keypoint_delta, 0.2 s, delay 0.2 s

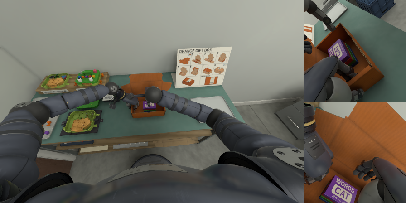R -24 535 376, -2 100 3, -10 -3 99, 66, tips 15 6 124, 21 87 125, 4 87 125, -13 88 122, -28 85 109. L -135 628 366, -7 100 1, -100 -7 -2, 5, tips 16 -33 124, 24 -53 126, 5 -52 124, -10 -44 56, -22 -41 50. Base. Head -6 56. Camera 669, 0 83 56, 100 0 0

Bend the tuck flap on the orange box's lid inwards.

R517416471460499588466477515t500518500i500481500m500481500r500480500l500486500 L500499500505501500496500500t500485495i498507497m500507496r500500500l500500500 B500500500
